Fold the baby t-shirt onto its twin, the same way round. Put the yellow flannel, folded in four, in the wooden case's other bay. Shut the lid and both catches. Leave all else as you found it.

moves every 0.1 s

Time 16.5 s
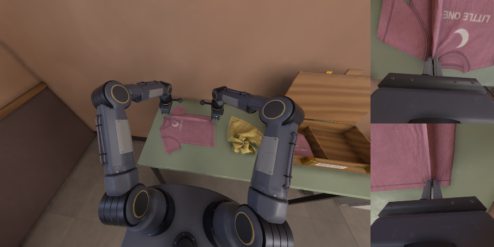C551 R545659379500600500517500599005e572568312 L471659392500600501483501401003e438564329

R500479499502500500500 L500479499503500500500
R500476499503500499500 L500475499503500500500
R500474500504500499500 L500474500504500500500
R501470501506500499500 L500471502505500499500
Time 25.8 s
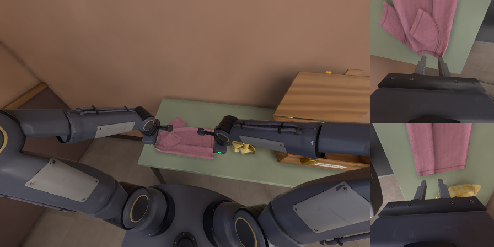C551 R537636325504597522516478596031e575533263 L463637337503597522484522404030e424532273

R504482524490500502500 L511482526491501501500
R504485527491500501500 L511484531491500501500
R505487531492500501500 L512487536491500502500
R505490532492500501500 L513490537492500502500
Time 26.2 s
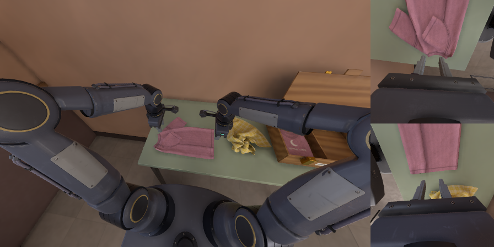C551 R538630335501600510516490598034e576536273 L467630348502600510484510402034e429534288

R505493528493500501500 L512493533493500501500
R503496521495500501503 L509496525495500500500
R502498511 L505498513498500500500
R501500503 L502499504
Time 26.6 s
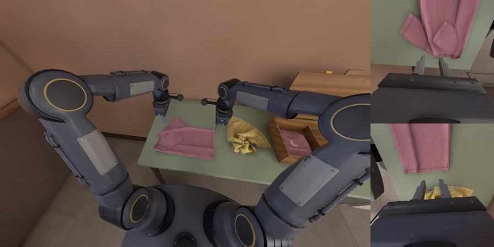C551 R540628346499600500517500599034e575540281 L472628361500600499483499401034e434538299

R500499499500500500500
L500500499
hold
hold
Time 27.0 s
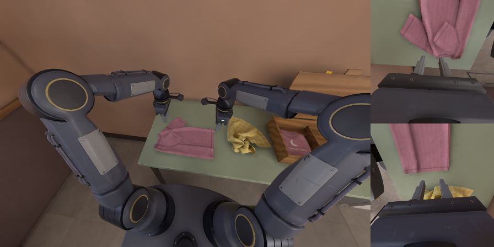C551 R540628346499600500517501599037e575541282 L472628361500600500483500401034e434538300

R500500499
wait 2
R500505504 L505505507
R500512508500500499497 L510512515
R501519513 L515519523
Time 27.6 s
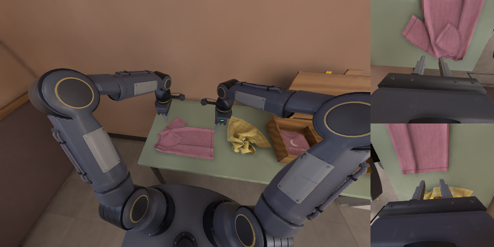C551 R540630348500600499517501599037e575542285 L474630365500600500483500401034e436540304

R501523516 L518523528500499500500
R501524515501500500500 L518524527
R501525513501500500496 L517524525500500500497
R500523511 L514522520
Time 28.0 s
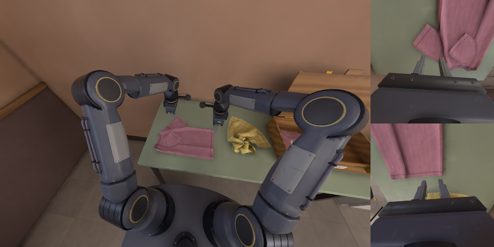C551 R541640354500600500517500599030e574547293 L481640375500600499484499401034e444549317

R500522509 L511522517501500500500
R500521506 L509521514
R500521505 L508521511
R500520504 L506519508
